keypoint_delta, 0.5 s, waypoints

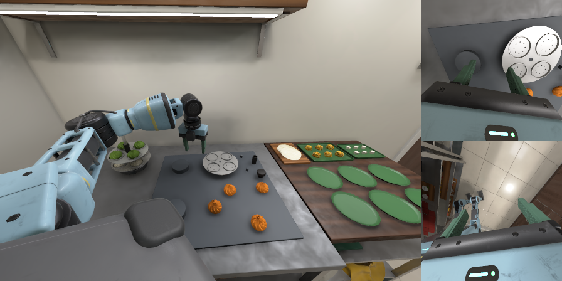R 399 159 -253, 0 100 0, 66 0 -75, 110. L -71 367 522, 1 100 8, 97 1 -22, 68. Base. Head 49 32. Camera 1312, 0 52 85, 100 0 0

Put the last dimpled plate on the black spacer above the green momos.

R500500500 L651529555491500466502501498 B500500500
